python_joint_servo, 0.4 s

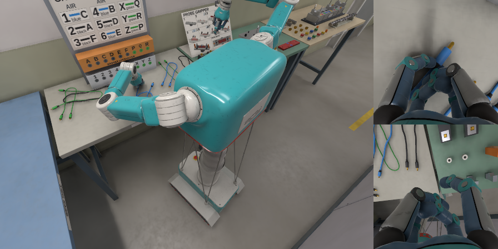R joints 81 100 -59 121 -71 86 22, 382 -383 1113, 19 7 -98, -92 -33 -20, 0, tips 0 15 99, 17 0 123, 0 -15 76, -17 0 123. L joints 61 32 -59 77 -117 59 8, 593 88 853, 35 -36 -86, 62 -61 50, 0, tips 0 -15 98, 9 0 121, 0 15 77, -8 0 121. Torso joints 447. Base. Camera -269 530 1597, 43 -45 -78, -71 -71 1
right.servo_j([1.418, 1.752, -1.035, 2.104, -1.240, 1.503, 0.388])
right.gripper.move(0.000)
right.move_thumb(0.000, 0.015, 0.099)
right.move_index(0.017, 0.000, 0.123)
right.move_middle(0.000, -0.015, 0.076)
right.move_ring(-0.017, 0.000, 0.123)
left.servo_j([1.064, 0.556, -1.023, 1.338, -2.041, 1.035, 0.131])
left.gripper.move(0.000)
left.move_thumb(0.000, -0.015, 0.098)
left.move_index(0.009, 0.000, 0.121)
left.move_middle(0.000, 0.015, 0.077)
left.move_ring(-0.008, 0.000, 0.121)
torso.move(0.447)
base.move(0.000, 0.000, 0.000)

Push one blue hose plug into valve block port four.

right.move_thumb(0.000, 0.023, 0.085)
right.move_index(0.016, 0.000, 0.123)
right.move_middle(0.000, -0.017, 0.079)
right.move_ring(-0.016, 0.000, 0.123)
left.servo_j([1.070, 0.604, -0.999, 1.390, -2.187, 1.096, 0.444])
left.move_thumb(0.000, -0.024, 0.085)
left.move_index(-0.004, 0.000, 0.114)
left.move_middle(0.000, 0.017, 0.079)
left.move_ring(0.005, 0.000, 0.114)
